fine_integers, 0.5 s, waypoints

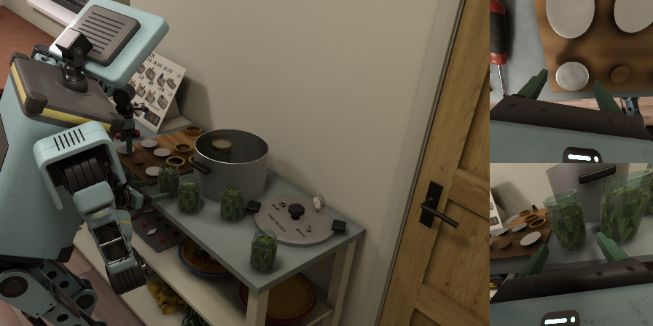R 346 85 52, 92 34 -20, 34 -94 -2, 92. L 348 440 50, 0 0 -100, -3 -100 0, 86. Base. Camera -151 -1441 1082, 42 76 -49, 89 -44 7
34562,8491,5217,-22352,-3786,-18168,9157,34832,44040,4969,-31384,494,-3,8646,0,0,0

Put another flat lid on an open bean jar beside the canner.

34600,8512,5286,-22351,-3787,-18169,9157,34837,43770,3285,-31453,483,-76,8646,-11,1,0
